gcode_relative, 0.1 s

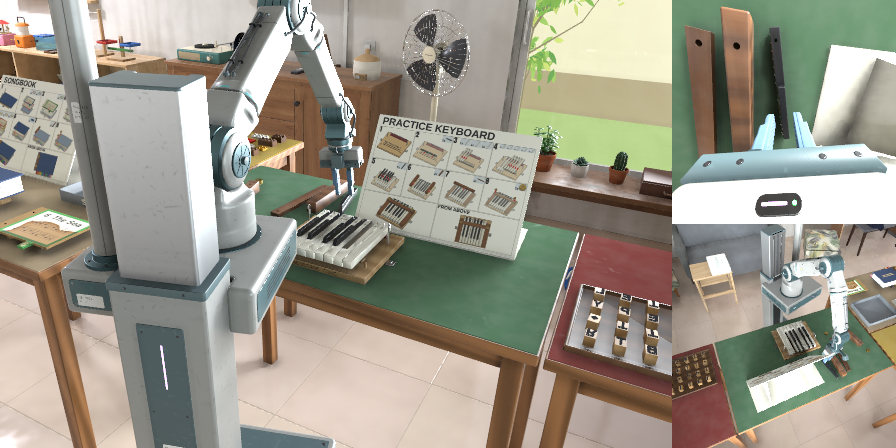R 576 -163 834, -2 -12 -99, -11 -99 12, 26. Base. Camera -880 -396 1431, 89 16 -43, 18 -98 2

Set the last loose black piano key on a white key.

G91 G1 X-0.4 Y-0.3 Z-5.5 A-0.1 B0.3 C0.2 S25.9
